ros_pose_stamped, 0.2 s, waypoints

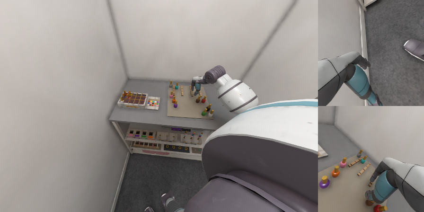R 510 -623 979, 0 0 -100, 93 -38 0, 19, tips 21 31 153, 22 86 155, 9 54 93. L 78 366 272, -48 25 -84, -86 9 51, 119, tips 22 14 152, 30 -130 154, 6 -130 154. Base. Head -32 49. Camera 102 -41 1540, 56 -35 -75, -52 -85 0
right_pose: {position: {x: 0.5105, y: -0.6234, z: 0.9788}, orientation: {x: 0.830, y: 0.557, z: 0.001, w: 0.001}}
right_gripper: {position: 0.0189}
right_thumb: {thumb_x: 0.0213, thumb_y: 0.0307, thumb_z: 0.1532}
right_index: {index_x: 0.0224, index_y: 0.0856, index_z: 0.1550}
right_middle: {middle_x: 0.0087, middle_y: 0.0544, middle_z: 0.0929}
left_pose: {position: {x: 0.0778, y: 0.3657, z: 0.2720}, orientation: {x: 0.622, y: -0.732, z: -0.258, w: 0.106}}
left_gripper: {position: 0.1190}
left_thumb: {thumb_x: 0.0215, thumb_y: 0.0136, thumb_z: 0.1519}
left_index: {index_x: 0.0299, index_y: -0.1297, index_z: 0.1536}
left_middle: {middle_x: 0.0058, middle_y: -0.1302, middle_z: 0.1545}
base: {forward: 0.0000, left: 0.0000, turn_left: 0.000}
head: {pan: -0.550, tilt: 0.848}

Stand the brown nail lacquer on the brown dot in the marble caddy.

right_pose: {position: {x: 0.4876, y: -0.6604, z: 0.9664}, orientation: {x: 0.838, y: 0.546, z: 0.000, w: 0.001}}
right_gripper: {position: 0.0186}
right_thumb: {thumb_x: 0.0214, thumb_y: 0.0310, thumb_z: 0.1532}
right_index: {index_x: 0.0228, index_y: 0.0853, index_z: 0.1542}
right_middle: {middle_x: 0.0084, middle_y: 0.0542, middle_z: 0.0927}
left_pose: {position: {x: 0.0779, y: 0.3656, z: 0.2720}, orientation: {x: 0.622, y: -0.732, z: -0.259, w: 0.106}}
left_index: {index_x: 0.0299, index_y: -0.1296, index_z: 0.1536}
left_middle: {middle_x: 0.0058, middle_y: -0.1301, middle_z: 0.1545}
base: {forward: -0.0001, left: -0.0001, turn_left: 0.000}
head: {pan: -0.549, tilt: 0.848}
